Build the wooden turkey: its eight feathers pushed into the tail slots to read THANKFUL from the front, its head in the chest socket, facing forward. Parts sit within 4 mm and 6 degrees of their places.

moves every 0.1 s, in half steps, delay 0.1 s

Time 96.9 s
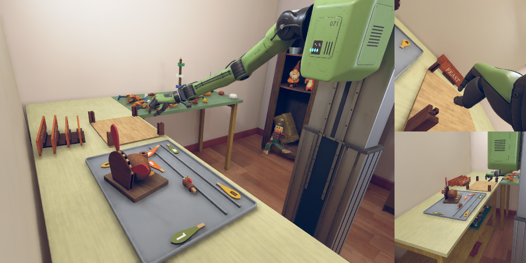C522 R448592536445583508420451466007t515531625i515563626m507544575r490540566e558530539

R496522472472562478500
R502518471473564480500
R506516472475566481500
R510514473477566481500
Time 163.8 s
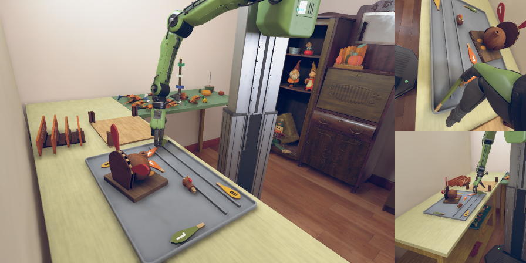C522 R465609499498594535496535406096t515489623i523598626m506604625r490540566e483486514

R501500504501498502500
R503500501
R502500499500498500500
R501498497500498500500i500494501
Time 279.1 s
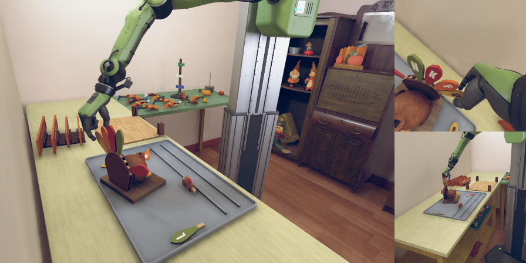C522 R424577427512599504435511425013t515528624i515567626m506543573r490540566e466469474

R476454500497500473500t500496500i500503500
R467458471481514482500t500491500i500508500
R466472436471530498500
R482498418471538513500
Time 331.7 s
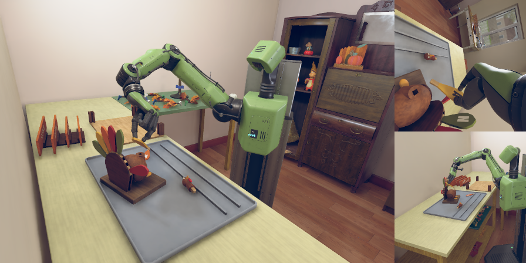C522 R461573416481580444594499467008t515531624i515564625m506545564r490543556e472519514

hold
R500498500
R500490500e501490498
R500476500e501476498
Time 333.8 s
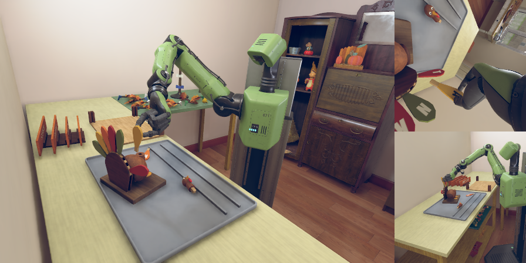C522 R466562403441521422578539451008t515531624i515564625m506545564r490543556e475510517

R469534504492508523500
R470534500501500507500
R482520500
hold
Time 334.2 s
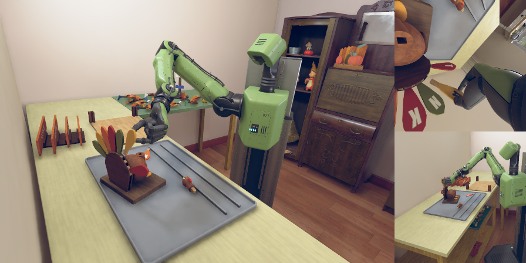C522 R460568404436508424570547446008t515531624i515564625m506545564r490543556e470517517

hold
hold
hold
R503504504497498501500
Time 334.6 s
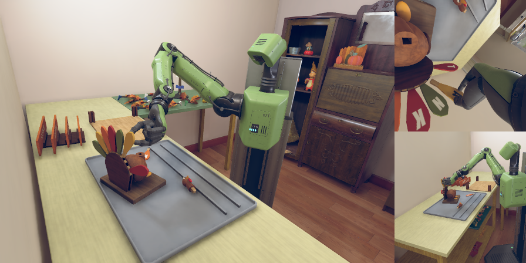C522 R460568403436509424570547446008t515531624i515564625m506545564r490543556e469517517

R504506505497496501500
R503506504497498501500
R501506503
hold
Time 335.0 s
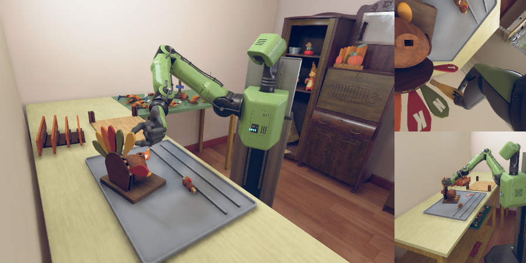C522 R460570404437507423571547447008t515531624i515564625m506545564r490543556e467521519

hold
hold
R499500502499500502500
R499502502497498501500
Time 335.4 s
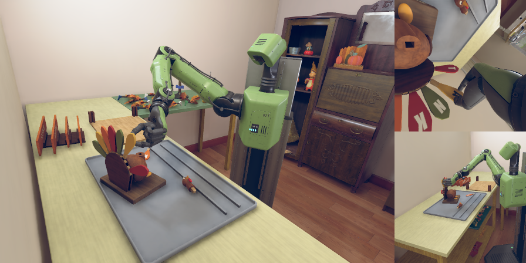C522 R460570404437506423570547446008t515531624i515564625m506545564r490543556e467522519

R499504502
R497504501500500500500
R497504501
hold
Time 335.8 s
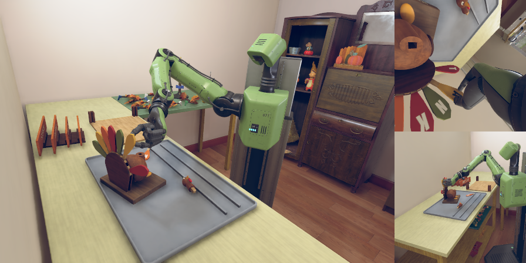C522 R460571405437506422571547447008t515531624i515564625m506545564r490543556e465524520

R500502500
R500502500500502500500
hold
R501502498500500500500
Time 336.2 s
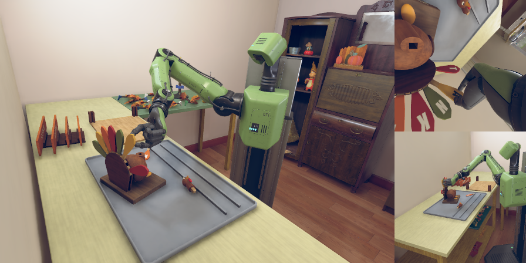C522 R460571405437506423570547446008t515531624i515564625m506545564r490543556e465523520

hold
hold
R498500499503500499500
R496502498
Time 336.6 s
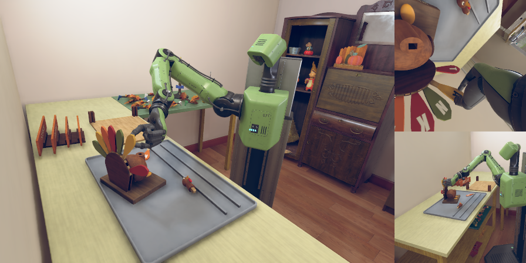C522 R460571405437506423570547446008t515531624i515564625m506545564r490543556e466524520

R496504498
R498506499
hold
R498502499
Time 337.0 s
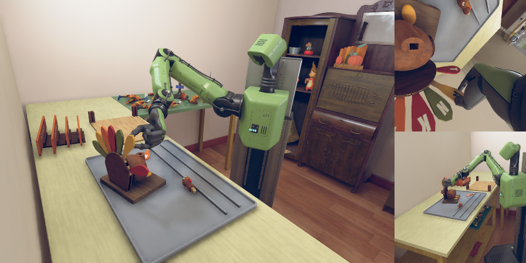C522 R459572404437507423570547447000t515540621i517555622m506545563r490543556e466523519

Rt501507498i501494498m500500499
Ri501496499
Rt499489504i498510504m500499511r500497510
Rt500496502i499503502m500499510r500497509
Rt500492503i499505503m500500509r500498507
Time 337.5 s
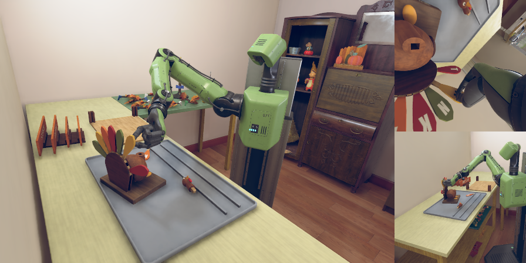C522 R459572404437507423570547447000t515538622i516558624m507543569r490541562e466524519

Rt500503500i500498500m500500502
R500500500t500504499i500498499r500500499
R501500503498498504500t500499500i500503500r500501500
R503500504495496504500t500487501i499512501m500500501r500500501
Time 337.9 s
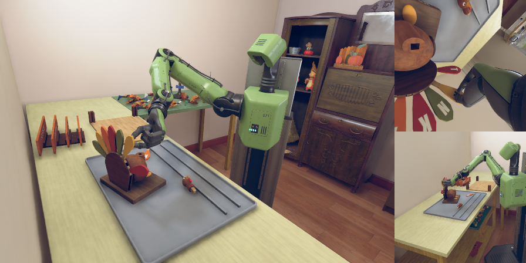C522 R459572404437507423570547447000t515538623i516557624m507543573r490540565e466524519

R503500504495496504500t500481501i499516501
R502498501
R503496499i500506500
R503494499
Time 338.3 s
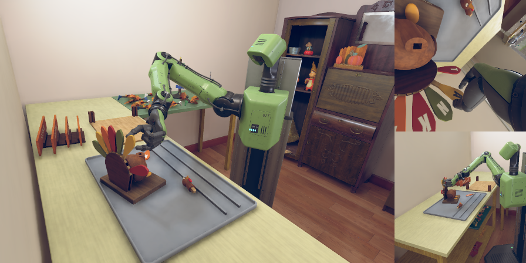C522 R460572405439503421570548447021t515522624i515572625m507543574r490540566e464527521

R503494499501500498500
R503494499
R502494496503502499500
R501496498503502499500
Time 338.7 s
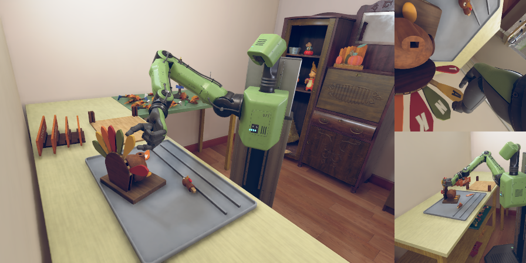C522 R460571405439504421571547447024t515519624i515574625m507543574r490540566e465526521

R501498498
hold
hold
hold
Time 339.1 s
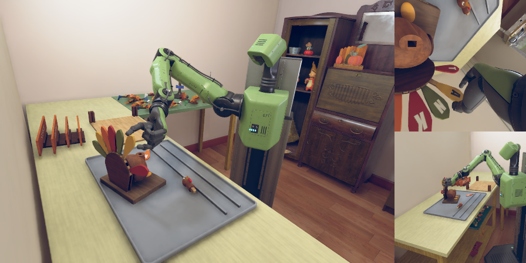C522 R460570404438505422570548447025t515519624i515574625m507543574r490540566e466523520

R498498495505504496500
R496498491508506493500
R495498488508506493500
R496498491508506493500t500504500i500497500
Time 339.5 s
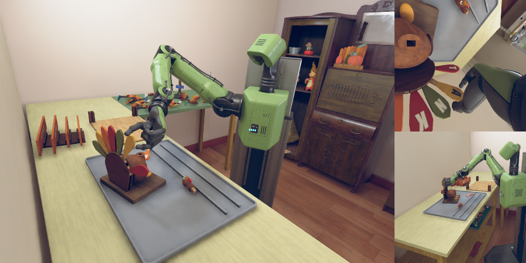C522 R459570403436510424570547447025t515519624i515574625m507543574r490540566e469517516

R495498493t500508500i500492500
R497498496504502497500t500506499i500495499m500500499r500500499
Rt501511498i501489497m500500497r500500497
Rt502519495i502482495
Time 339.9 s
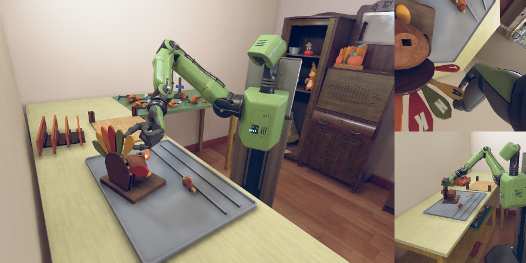C522 R459570402435515426571547447018t515524624i515570625m507543574r490540565e471513513

R499502502499500502500i503481495m500500497r500500497
R499502502t502521494i503479494m500500497r500500497
R496504503497498501500m500500497r500500497
R496506503497498501500m500500497r500500497
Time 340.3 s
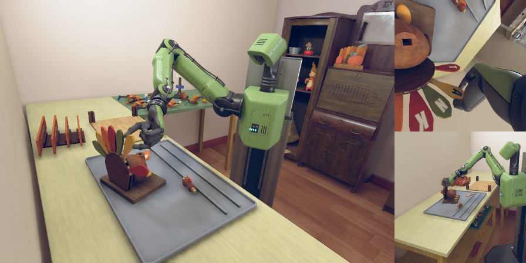C522 R458570402434514426570547447016t515526624i515569625m507543569r490540561e470515514

R494508503497498501500m500500497r500501497
R495510502
R495508502499500502500m500500497r500501498
hold
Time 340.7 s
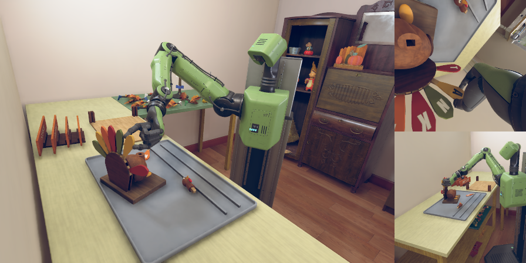C522 R458571403435512425571547447015t514526624i515569625m507543566r490541558e468518516

hold
R498504499t502515496i503484496m500501499r500501499
Rt501505499i501494499m500501500r500501500
Rt500499500i500501500m500500501r500500501
R500500500t500498500i500502500r500499501
R501498498t500498500
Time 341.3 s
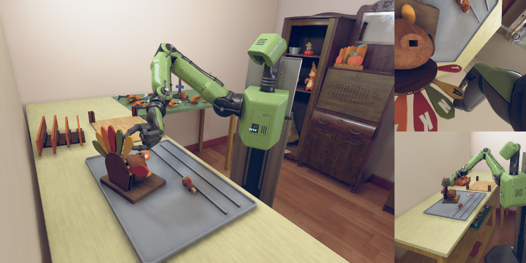C522 R457572403435512425570547447018t514524624i514571625m507544565r490542557e468518516

R502496496t501500500
R505492496503502499500t501500500i500499500
R507486495504502497500t500503501i500497501m499500509r500499509
R510482494504502497500t500510501i501489501
